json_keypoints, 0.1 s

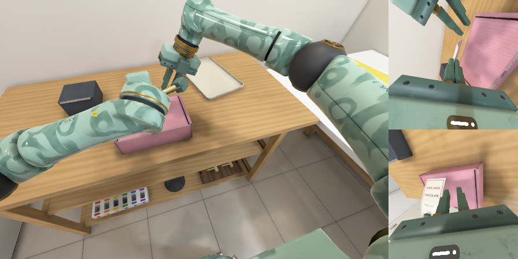R 640 -73 140, 0 46 -89, -1 -89 -46, 18. L 581 2 178, 87 1 -50, -50 1 -87, 0. Base. Camera 194 -23 465, 60 -19 -78, -30 -96 0
{"right": {"points": [639.9, -128.8, 246.1, 640.2, -56.4, 148.5, 640.0, -89.7, 131.1]}, "left": {"points": [476.7, 0.6, 237.7, 575.9, 2.3, 169.5, 585.9, 2.1, 187.0]}, "base": [0.0, 0.0, 0.000]}

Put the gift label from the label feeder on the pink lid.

{"right": {"points": [639.9, -128.4, 246.2, 640.2, -56.0, 148.6, 640.0, -89.3, 131.2]}, "left": {"points": [476.7, 1.3, 237.3, 576.1, 2.6, 169.3, 586.0, 2.5, 186.6]}, "base": [0.0, -0.1, 0.000]}
